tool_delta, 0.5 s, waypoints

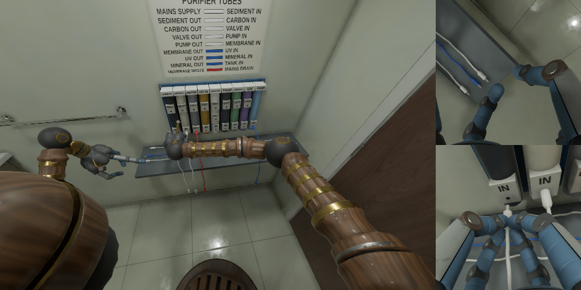R -251 589 661, -26 49 83, 58 77 -28, 6, tips 0 -12 178, 11 0 178, 0 13 179, -16 0 179. L -493 605 449, 28 93 23, 9 21 -97, 25, tips 0 23 179, 143 0 160, 0 -22 179, -146 0 158. Base. Head 15 44. Camera 1587, 0 70 72, 100 0 0

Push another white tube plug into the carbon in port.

R502498503500500500494t500513492i482500488m499479487r522501486 L500500500500500500499t500499500i504500496m500500500r500500500 B500500500 E499500
